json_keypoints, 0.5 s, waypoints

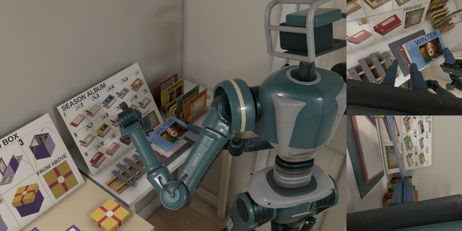R 360 246 78, 72 69 5, -14 8 99, 1. L 276 464 156, 49 -28 -82, -11 -96 26, 28. Base. Camera -867 652 1155, 76 -20 -62, -26 -96 0
{"right": {"points": [274.0, 162.8, 71.9, 361.9, 245.1, 67.5, 359.0, 246.6, 87.9]}, "left": {"points": [217.2, 498.3, 254.8, 273.7, 441.6, 162.2, 278.8, 487.3, 149.6]}, "base": [0.0, 0.0, 0.000]}

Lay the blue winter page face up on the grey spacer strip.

{"right": {"points": [273.3, 165.7, 71.2, 361.9, 246.4, 58.6, 360.6, 248.3, 78.9]}, "left": {"points": [199.8, 502.8, 228.2, 261.6, 475.8, 126.1, 250.7, 521.7, 118.5]}}
